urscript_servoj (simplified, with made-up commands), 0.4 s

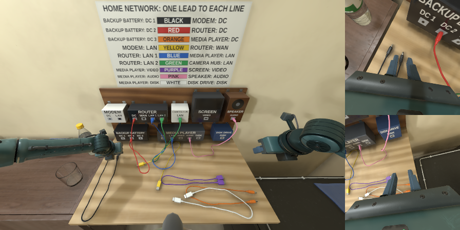R joints 39 84 -42 130 63 -70 48, 424 -343 217, 50 0 -87, 0 -100 0, 30. L joints 83 51 -116 95 48 -50 82, 541 311 46, 46 13 -88, 26 -97 -1, 24. Torso joints 494. Base. Head 0 34. Camera 118 0 591, 83 0 -56, 0 -100 0
right: servoj([0.6847, 1.4661, -0.7334, 2.2700, 1.0991, -1.2193, 0.8301])
right: rq_move(186)
left: servoj([1.4504, 0.8879, -2.0301, 1.6535, 0.8454, -0.8758, 1.4298])
left: rq_move(200)
set_torso([0.494])
set_base([0.000, 0.000, 0.0000])
set_head([0.0013, 0.5979])

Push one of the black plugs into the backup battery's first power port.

left: servoj([1.4242, 0.8776, -2.0301, 1.6312, 0.8265, -0.8532, 1.4333])
